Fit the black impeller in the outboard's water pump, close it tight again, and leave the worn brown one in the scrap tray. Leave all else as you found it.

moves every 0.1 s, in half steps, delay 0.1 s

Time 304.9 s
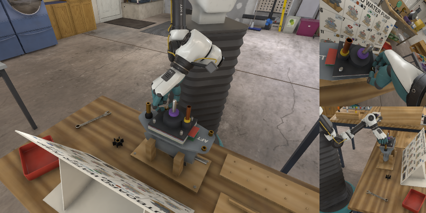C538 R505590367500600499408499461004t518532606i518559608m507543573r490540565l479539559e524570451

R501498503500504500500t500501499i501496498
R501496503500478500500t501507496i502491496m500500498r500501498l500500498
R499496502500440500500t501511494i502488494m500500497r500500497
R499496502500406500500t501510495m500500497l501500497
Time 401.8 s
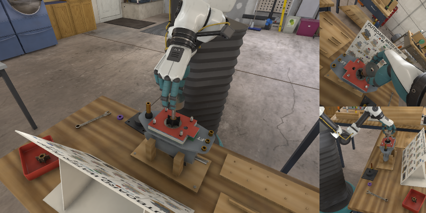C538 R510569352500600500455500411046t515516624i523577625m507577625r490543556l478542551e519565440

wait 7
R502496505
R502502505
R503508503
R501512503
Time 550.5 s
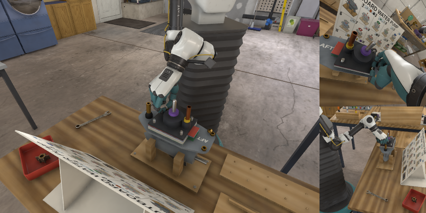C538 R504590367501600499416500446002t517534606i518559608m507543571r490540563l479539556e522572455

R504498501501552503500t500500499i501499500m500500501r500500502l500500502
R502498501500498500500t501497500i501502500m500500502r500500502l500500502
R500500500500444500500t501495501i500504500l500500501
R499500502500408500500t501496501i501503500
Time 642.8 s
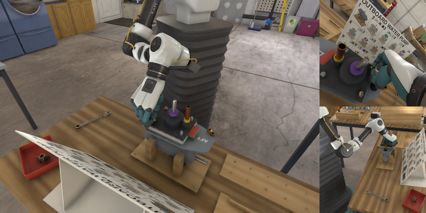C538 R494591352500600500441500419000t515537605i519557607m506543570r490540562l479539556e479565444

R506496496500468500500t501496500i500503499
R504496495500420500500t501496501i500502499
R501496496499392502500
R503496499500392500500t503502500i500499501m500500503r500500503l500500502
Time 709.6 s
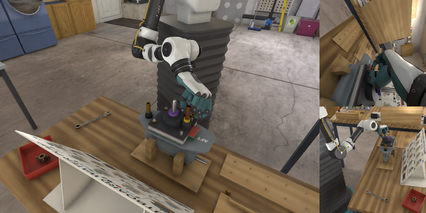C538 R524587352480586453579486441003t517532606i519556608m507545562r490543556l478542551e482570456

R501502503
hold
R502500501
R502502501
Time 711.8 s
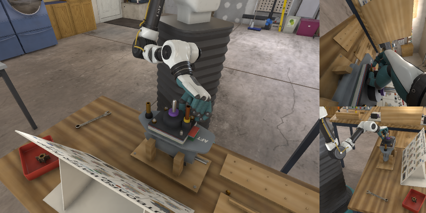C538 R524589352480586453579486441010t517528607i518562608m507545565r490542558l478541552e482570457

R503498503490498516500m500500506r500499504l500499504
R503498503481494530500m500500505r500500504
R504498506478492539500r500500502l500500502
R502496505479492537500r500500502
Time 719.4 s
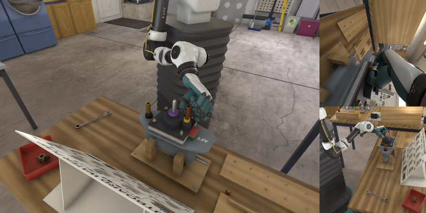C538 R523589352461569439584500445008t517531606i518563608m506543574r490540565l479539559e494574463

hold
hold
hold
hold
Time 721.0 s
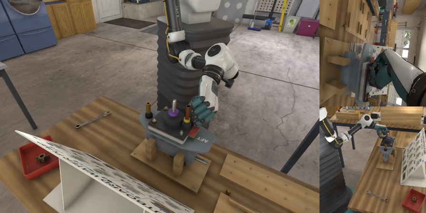C538 R522589354429570494509500400000t517535606i518558608m506543569r490540561l479539555e527571450

R504498501500486500500t500498500i500503500
R501498503501438498500t500497499i499504499
R499498504500406500500
R496496505500396500500
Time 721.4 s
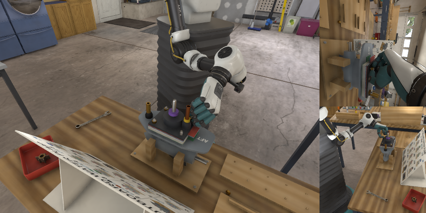C538 R523589353430570484523500403005t517532605i518561607m506543571r490540563l479539556e521573457

R496496505498400499500
R499496504498404499500i500501501m500500501r500500501l500500501
R501496503498420499500t500504502i500496501m500500504r500501503l500500504
R504496501500448500500
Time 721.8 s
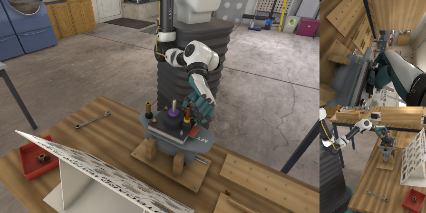C538 R523589352453569445576500435006t517531605i518562608m506543571r491540563l479539557e498575464

R504496501501476498500i501495500l500500502
R504498501500494500500i500500499
R502498501500516500500t501503497i501495497m500501499r500500499l500500499
R503500499500546500500t501509494i502489494m500500497r500500497l500500497
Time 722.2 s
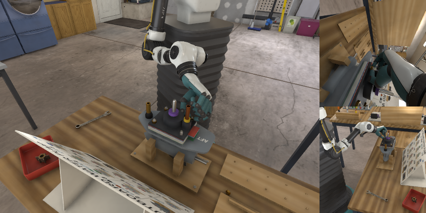C538 R523589352462569438585500447002t517534607i518560608m507543574r490541566l479539560e494574464

R503498499502574501500t501506496i501491496m500500497l501500497
R504498499502592501500t501507496i502491495m500500497r500500497
R504498499502602501500t501509495i502490494m500500497r499500497l501501498
R504498499499608502500t502511494i503489493m500500497l500500498
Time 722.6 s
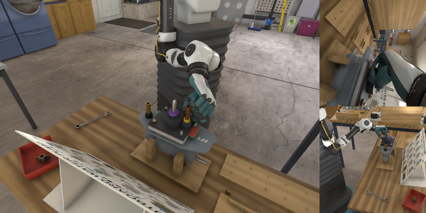C538 R522589352442570459558500419001t517535605i518558608m507543571r491541563l479539557e511575462

R504498499499600502500t502508496i502491495r500500499
R504498501497566501500t501502499i500497499m500500501r501500501l500500501
R504498501499524502500t500499500i498501500m500500502
R501498503500468500500t500497500i499504500
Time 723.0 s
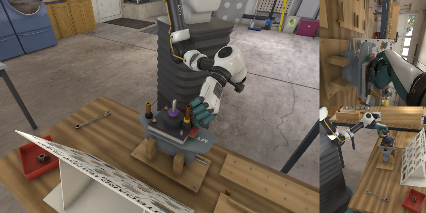C538 R522589354428570500500500400001t517534606i520558608m507543569r491540561l479540556e528570449

R501498504500424500500t500496500i499504500
R498498506500400500500
R498496506498396499500i499501500
R497496503498400499500t501500500i499502500m500500502r499500502l500500501
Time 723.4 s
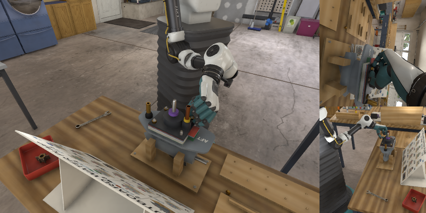C538 R523589353436570468545501410007t517530606i519562608m507543570r491541562l479540556e514575461

R499496502498408499500t501503501i500497500m500500504r499500504l500499504
R501496503500432500500t500504500i500495500l500499503
R504496501500460500500t500504500
R504496501t500503500i500500499
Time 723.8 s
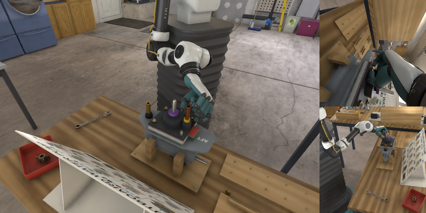C538 R523589352461569440584500445004t517533606i518560608m507543574r490540565l479539559e493574463

R504498501500502500500i500501499
R502498501500530500500t500502498i501495497m500500499
R503498499500560500500t501506496i502490496m500500497r500500497l501500497
R503498497502584501500i502491497
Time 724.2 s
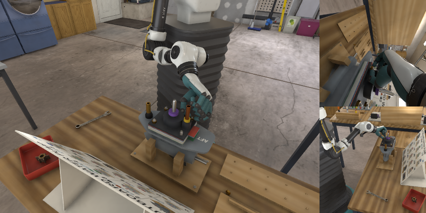C538 R523589352457569443579499439002t517535606i518560607m507543573r490540566l479539559e501575464

R504500499502598501500t501506497i502491496m500500497r500500497
R503500499500604500500t501508496i501490495m500500497r500500497l501501497
R503500499499608502500t501510495i501489494m500500497
R502498501499590502500t501505498i501494497m500500499r500500499l500500499
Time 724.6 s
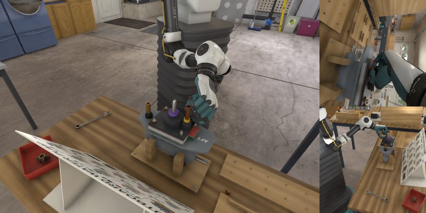C538 R522589353432570479529500404001t517535605i518558607m507544569r490540561l479540555e523573455

R502496501499552502500t501500500i501500500m500500502r500500502l500499502
R501498503500500500500t500498500i500503500r500500502
R501498504500446500500t500496501i500504500
R499498504500412500500
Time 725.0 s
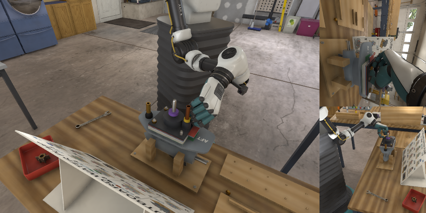C538 R522589354429570497505500400004t517533606i519559608m507543570r490540562l479539556e525572452

R498496506497398501500
R499496504498398499500t501500499i500502500m500500502r500500501l500500501
R499496504498402499500t501500499r500500502l500500502
R501494503498416499500i499502500m500500503
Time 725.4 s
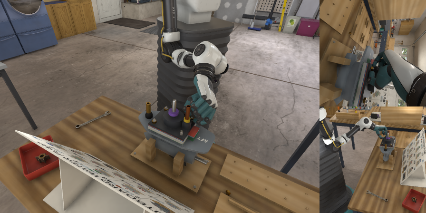C538 R523589352445570454564500423008t517530606i519562608m507543572r490540563l479539557e505575463

R503496503500448500500i499501500r500500502
R504496501500478500500t500500501l500500501
R504498501
hold
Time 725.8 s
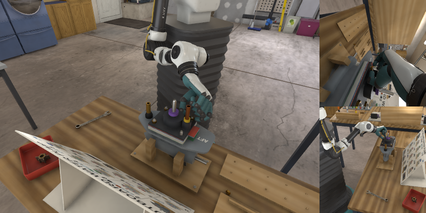C538 R523589352461569439584500446008t518530606i518564608m507543574r490540565l479539559e494574464

Rt500502500i500498500
R500498500500498500500t500505500i501495500
R500498500500494500500
Ri501495500
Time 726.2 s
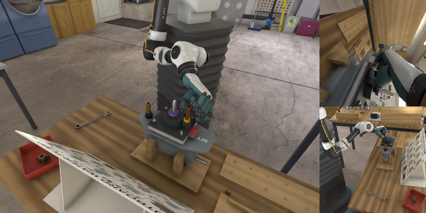C538 R523589352462569439585500447004t518533607i518561608m507543574r490540566l479539559e493574463

R502496501500502500500t500498500i500499500
R503498499500526500500t500503497i501494497m500500499r500500499l500501499
R503498499500556500500t501510494i502489493m500500497r500500497l501500497
R503500499502582501500t502513492i503486491l501501497
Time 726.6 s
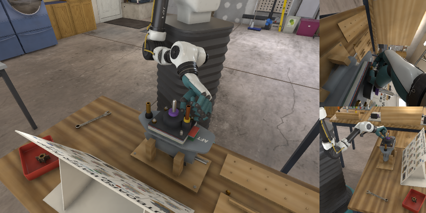C538 R523589352460569440583500444003t518534606i519559608m507543574r490540565l478539559e495574464

R504498501502596501500t501512494i502487492m500500497r500500497
R504498499500604500500t502513494i503485492m500500497r500500497l501500498
R504498499500606500500m500500497l500500498
R504500501499590502500t501508496i499491495m500500499r500500499l500500499
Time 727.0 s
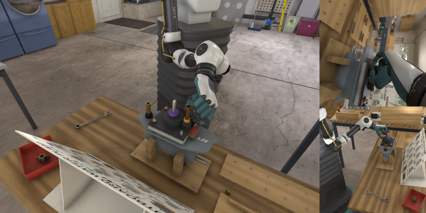C538 R522589353432570478530500405001t517535606i521558608m507544569r490540561l479540555e523573455

R502498501499556502500t501501499i500499499m500500502r500500501l500500501
R502498501499506502500t501498499i500502499r500500502
R501498503500452500500t501496501i500505500
R501498504500414500500i500504500
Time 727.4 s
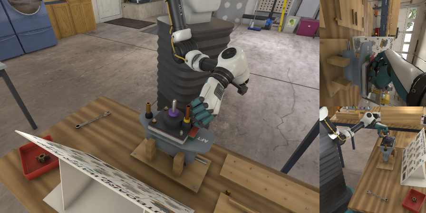C538 R522589353428570497504500400003t516533606i520559607m507543570r491540562l479540556e526571452

R498498506500398500500t501499500
R498496506498396499500i500501500l500500501
R499496504498402499500i499501500m500500502r500500502l500500502
R499494502498412499500t500505500i498495500m499500504r499500504l500500504
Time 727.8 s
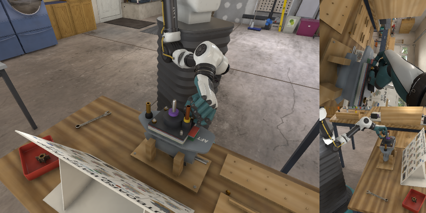C538 R523589353444570455563500422007t517531606i520563608m507544571r491540562l479539556e506576464

R502496501500440500500i499495500
R504496501500468500500i500495500
R504498501501492498500t500498500i500499499
R504498501500508500500t501504497i501494496m500500498r500500498l500500498
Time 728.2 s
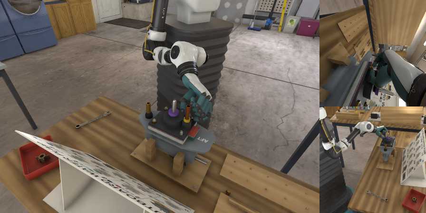C538 R523589352463569438585500448002t517534607i518559609m506543574r490540566l479539560e492574463

R503500499500538500500t501510494i502489493m500500497r500500497
R503500499502568501500t502514492i503486492m500500497l501500497
R502500501502590501500m500500497r500500497
R503500499502600501500t502514493m500500497r500500497l501501498
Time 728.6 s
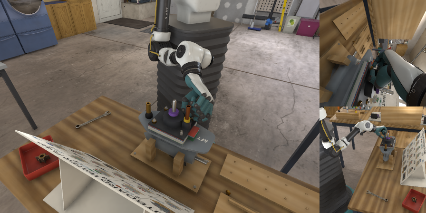C538 R523589352448570451568500427001t517535605i518558607m506543571r490540563l479540557e509575463

R503500499500606500500i503486492m500500497r500500497l501500498
R503500499499606502500t502512494i503488493l500500498
R503498499499578502500t501505498i501495498m501500500r500501500l500499500
R504498501499540502500t500499500i498500500m500500502r500500502l500500502
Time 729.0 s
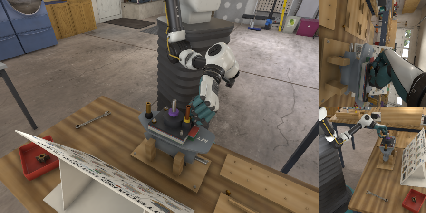C538 R522589354429570494508500400001t517535606i522558608m506543568r490540560l479540555e527571450

R501500503500482500500t500497500i496503500
R501500504500434500500t501496501i499504500r500500501
R498498506500406500500i499504500
R498496506497398501500t500499500i499502500
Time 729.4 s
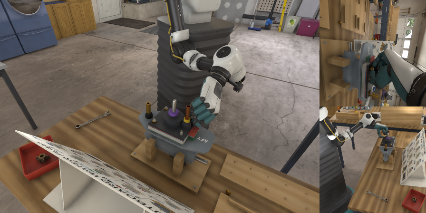C538 R523589353431570483525501403006t517531606i519561608m506543570r490540562l479540557e520574458

R497494503497400501500t500500499i499501500m500500501r500500501l500500501
R499496502498404499500i500501500m500500502r500500502
R501494503500422500500t501505500i501495500m500500504r500500503l500499503
R503496503500452500500
